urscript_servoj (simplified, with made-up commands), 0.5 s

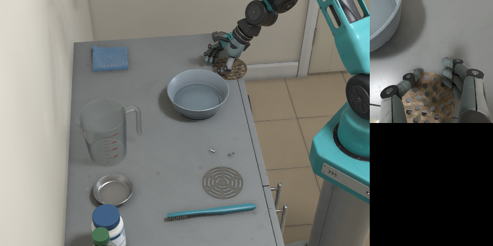R joints 111 46 116 -32 1 11, 0 -512 20, 41 -41 -81, -47 -86 20, 35, tips 0 -25 122, 19 24 123, 0 24 123, -19 26 123. Camera 1166 346 1248, -54 -45 -72, -64 77 -1
servoj([1.9297, 0.8040, 2.0203, -0.5598, 0.0239, 0.1844])
rq_move(171)
set_thumb([0.000, -0.025, 0.122])
set_index([0.019, 0.024, 0.123])
set_middle([0.000, 0.024, 0.123])
set_ring([-0.019, 0.026, 0.123])

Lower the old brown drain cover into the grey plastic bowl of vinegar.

servoj([1.9589, 0.8053, 2.0408, -0.5631, 0.0276, 0.1504])
rq_move(162)
set_thumb([0.000, -0.029, 0.123])
set_index([0.019, 0.025, 0.123])
set_middle([0.000, 0.025, 0.123])
set_ring([-0.019, 0.022, 0.123])
